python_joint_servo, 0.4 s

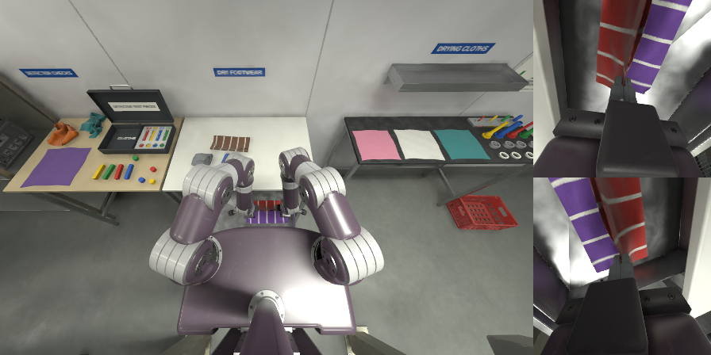R joints -19 78 29 92 1 -36 -69, 355 -90 819, 29 9 -95, 96 -6 28, 3. L joints -21 68 50 76 2 -30 -67, 352 80 819, 28 -9 -96, -96 -7 -27, 4. Torso joints 924. Base. Head 0 60. Camera 10 0 1783, 50 0 -87, 0 -100 0
right.servo_j([-0.335, 1.365, 0.500, 1.604, 0.019, -0.633, -1.205])
right.gripper.move(0.003)
left.servo_j([-0.373, 1.181, 0.865, 1.324, 0.040, -0.524, -1.175])
left.gripper.move(0.004)
torso.move(0.924)
base.move(0.000, 0.000, 0.000)
head.move(-0.001, 1.048)

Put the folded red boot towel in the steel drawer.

right.servo_j([-0.379, 1.435, 0.541, 1.570, 0.056, -0.745, -1.165])
left.servo_j([-0.414, 1.255, 0.903, 1.285, 0.063, -0.627, -1.129])
left.gripper.move(0.006)
